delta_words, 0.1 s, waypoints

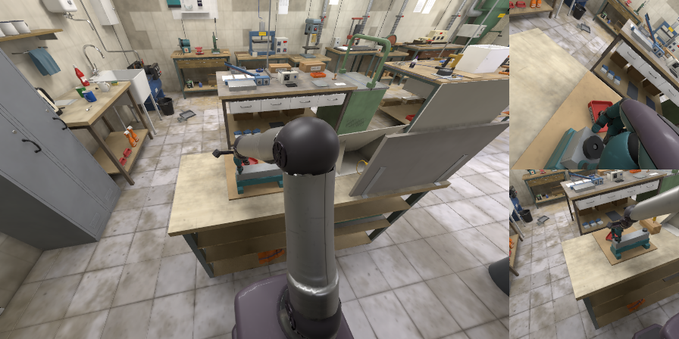R -76 561 595, 0 100 0, -23 0 97, 27, tips 15 18 124, 15 76 125, 7 43 73, -10 40 63, -21 39 57. Base. Camera 708, 0 69 72, 100 0 0

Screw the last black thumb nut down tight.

R right 1 up 13 near 1 open 20t500486500i500514500m500500500r500500503l501499502 B500500500
